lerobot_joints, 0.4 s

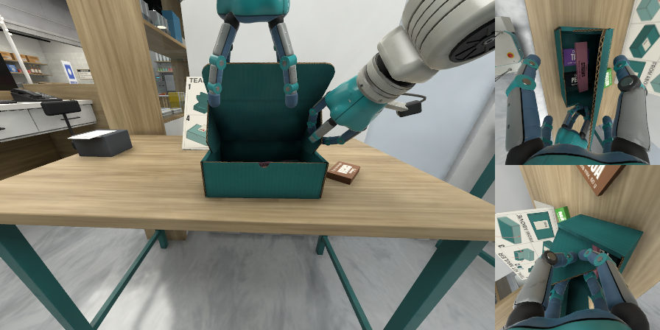R joints 79 64 -79 131 -143 70 145, 496 -178 131, 72 15 -68, -51 78 -36, 8, tips 0 -10 122, 12 0 125, 0 12 123, -13 0 124. L joints 110 26 -76 95 -94 86 132, 453 -35 222, 38 -4 -92, 72 64 27, 126, tips 0 71 124, 72 0 123, 0 -72 123, -73 0 123. Torso joints 367. Base. Head -4 24. Camera 170 -7 212, 91 -7 -41, -7 -100 0
{"right_j1.pos": 78.8, "right_j2.pos": 64.2, "right_j3.pos": -78.6, "right_j4.pos": 131.5, "right_j5.pos": -142.7, "right_j6.pos": 70.0, "right_j7.pos": 145.3, "right_grip.pos": 7, "right_thumb_x.pos": 0.0, "right_thumb_y.pos": -10.3, "right_thumb_z.pos": 121.6, "right_index_x.pos": 11.7, "right_index_y.pos": 0.0, "right_index_z.pos": 125.1, "right_middle_x.pos": 0.0, "right_middle_y.pos": 11.5, "right_middle_z.pos": 123.1, "right_ring_x.pos": -12.6, "right_ring_y.pos": 0.0, "right_ring_z.pos": 123.7, "left_j1.pos": 109.9, "left_j2.pos": 26.1, "left_j3.pos": -76.2, "left_j4.pos": 95.0, "left_j5.pos": -94.3, "left_j6.pos": 85.7, "left_j7.pos": 132.1, "left_grip.pos": 100, "left_thumb_x.pos": 0.0, "left_thumb_y.pos": 71.3, "left_thumb_z.pos": 123.7, "left_index_x.pos": 72.4, "left_index_y.pos": 0.0, "left_index_z.pos": 122.8, "left_middle_x.pos": 0.0, "left_middle_y.pos": -72.3, "left_middle_z.pos": 123.3, "left_ring_x.pos": -73.1, "left_ring_y.pos": 0.0, "left_ring_z.pos": 123.2, "t1.pos": 366.9, "forward.pos": 0.0, "left.pos": 0.0, "turn_left.pos": 0.0, "pan.pos": -4.2, "tilt.pos": 24.1}

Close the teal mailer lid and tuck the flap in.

{"right_j1.pos": 79.2, "right_j2.pos": 75.1, "right_j3.pos": -77.6, "right_j4.pos": 133.8, "right_j5.pos": -130.6, "right_j6.pos": 52.7, "right_j7.pos": 137.9, "right_grip.pos": 29, "right_thumb_x.pos": 0.0, "right_thumb_y.pos": -25.2, "right_thumb_z.pos": 122.8, "right_index_x.pos": 26.6, "right_index_y.pos": 0.0, "right_index_z.pos": 123.0, "right_middle_x.pos": 0.0, "right_middle_y.pos": 25.2, "right_middle_z.pos": 122.7, "right_ring_x.pos": -25.1, "right_ring_y.pos": 0.0, "right_ring_z.pos": 122.8, "left_j1.pos": 110.1, "left_j2.pos": 26.4, "left_j3.pos": -76.7, "left_j4.pos": 96.4, "left_j5.pos": -94.2, "left_j6.pos": 85.3, "left_j7.pos": 133.3, "left_grip.pos": 100, "left_thumb_x.pos": 0.0, "left_thumb_y.pos": 72.6, "left_thumb_z.pos": 123.2, "left_index_x.pos": 72.4, "left_index_y.pos": 0.0, "left_index_z.pos": 122.9, "left_middle_x.pos": 0.0, "left_middle_y.pos": -72.5, "left_middle_z.pos": 123.6, "left_ring_x.pos": -73.0, "left_ring_y.pos": 0.0, "left_ring_z.pos": 123.4, "t1.pos": 367.2, "forward.pos": 0.2, "left.pos": 0.0, "turn_left.pos": 0.0, "pan.pos": -4.2, "tilt.pos": 24.1}
